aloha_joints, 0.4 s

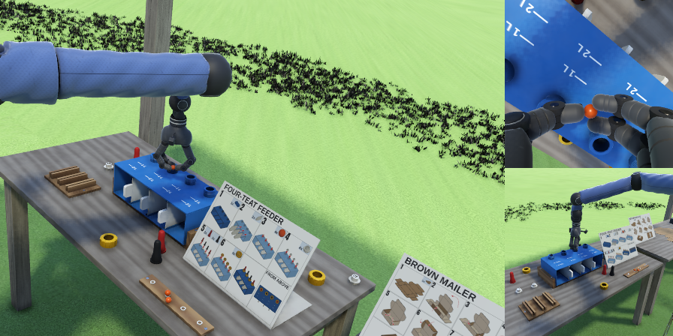R joints 89 43 -107 82 -72 2 32, 851 -374 202, 0 1 -100, -13 99 1, 5, tips 0 -17 158, 15 13 160, -15 9 160. Torso joints 887. Base. Camera -798 -1081 1093, 88 22 -43, 30 -94 14
[1.554, 0.753, -1.871, 1.432, -1.258, 0.028, 0.557, 0.03, 0.000, -0.017, 0.158, 0.015, 0.013, 0.160, -0.015, 0.009, 0.160, 0.887, 0.000, 0.000, 0.000]

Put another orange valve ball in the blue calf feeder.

[1.559, 0.607, -1.874, 1.206, -1.266, 0.094, 0.583, 0.00, 0.000, -0.014, 0.157, 0.015, 0.009, 0.158, -0.015, 0.008, 0.159, 0.885, 0.000, 0.000, 0.000]
